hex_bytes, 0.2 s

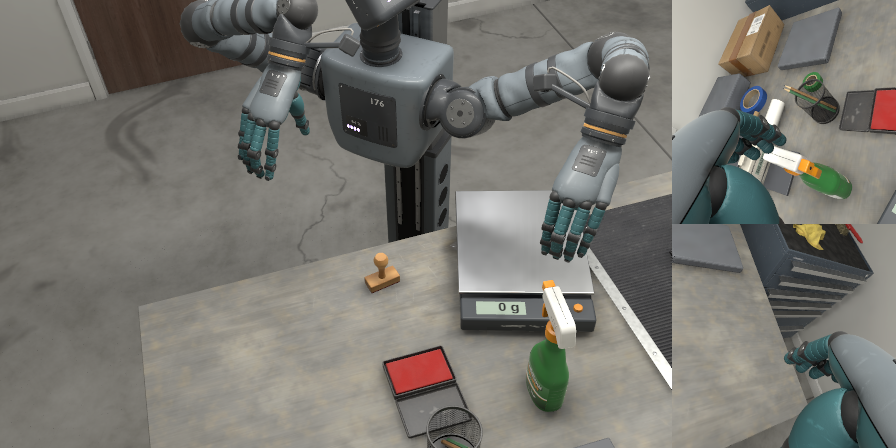R -150 775 911, 0 100 0, -51 0 -86, 96, tips 15 -12 123, 21 106 124, 4 106 125, -13 107 122, -28 104 102. L 263 804 736, 1 100 -1, 55 1 83, 90, tips 15 6 124, 21 -98 126, 4 -99 125, -12 -100 122, -28 -99 105. Camera 1103, -6 72 69, 100 9 0

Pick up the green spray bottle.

8008008008008008000008008008008008008008008008008008008008008008007A272C82082A7C1A0C4998037A28027FF869803801854800801857801800800800
